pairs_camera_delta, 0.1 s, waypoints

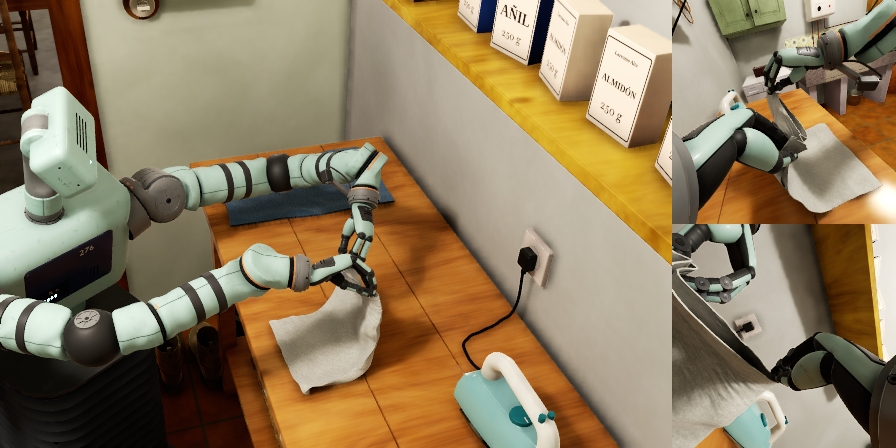R 56 120 1323, 71 64 30, 70 -71 -12, 0, tips 10 40 103, 18 43 105, 3 43 105. L 15 71 1456, -47 86 21, -46 -44 77, 2, tips 14 -35 102, 17 -50 105, 4 -50 105. Camera 1924, 4 -81 -59

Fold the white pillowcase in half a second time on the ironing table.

R: position x=+5 y=+15 z=+13 rotation rx=+0.0 ry=+0.1 rz=-0.2 thumb thumb_x=+3 thumb_y=+5 thumb_z=-1 index index_x=-1 index_y=-6 index_z=-2 middle middle_x=+1 middle_y=-3 middle_z=-1 | L: position x=+5 y=+14 z=+14 rotation rx=+5.0 ry=+5.7 rz=-5.0 grip=-2 thumb thumb_x=+1 thumb_y=-14 thumb_z=-6 index index_x=+0 index_y=+13 index_z=-5 middle middle_x=-1 middle_y=+5 middle_z=-2
